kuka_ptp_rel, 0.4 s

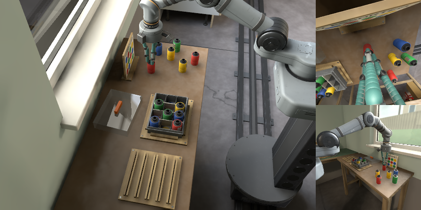R joints 12 -5 57 65 -19 68 -56, 687 -94 78, 1 0 -100, 50 -87 1, 18. Torso joints 740. Base. Camera 473 953 1046, 11 -63 -77, -98 -18 1

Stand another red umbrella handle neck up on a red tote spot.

PTP_REL {A1 0.01, A2 -0.05, A3 -3.63, A4 -1.78, A5 -2.21, A6 6.61, A7 -2.19}
GRIP(10.0)
